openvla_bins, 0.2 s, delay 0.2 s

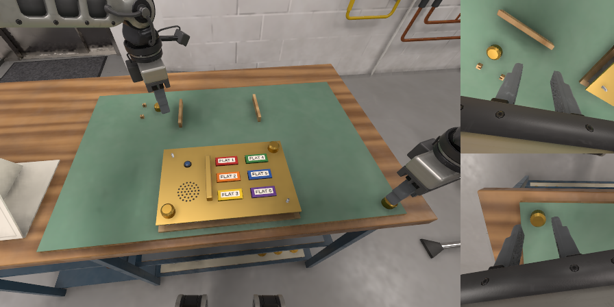R 340 79 421, 0 60 80, -94 27 -21, 41. L -170 -128 537, 0 60 80, 42 73 -54, 41. Base. Head 0 53. Camera 449, 0 -60 -80

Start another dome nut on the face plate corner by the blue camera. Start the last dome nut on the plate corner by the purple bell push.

128 128 128 128 128 128 94 119 115 139 127 90 79 95 128 128 128 128 128
